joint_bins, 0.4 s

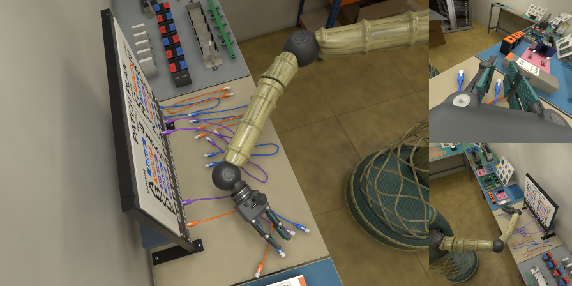R joints 75 36 94 71 -28 -67 89, 850 -41 899, -23 91 -34, 97 24 -1, 25. Torso joints 620. Base. Camera 981 39 1757, -11 -46 -88, -89 43 -12

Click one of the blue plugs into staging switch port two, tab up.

128 127 128 127 129 127 127 56 128 128 128 128
